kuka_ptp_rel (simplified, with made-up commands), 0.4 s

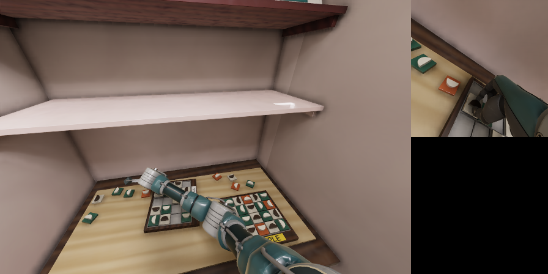R joints 45 17 -39 69 6 -79 59, 694 -157 64, 0 0 -100, 86 -51 0, 6, tips 15 31 124, 16 59 126, 6 45 63, -10 43 56, -22 42 51. Torso joints 765. Base. Camera 128 -57 692, 70 -52 -49, -60 -80 0

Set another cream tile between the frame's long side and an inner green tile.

PTP_REL {A1 -0.47, A2 -0.30, A3 -0.14, A4 -0.96, A5 -0.45, A6 1.16, A7 0.34}
GRIP(0.0)
SET_thumb({thumb_x 1.1, thumb_y 1.0, thumb_z -1.2})
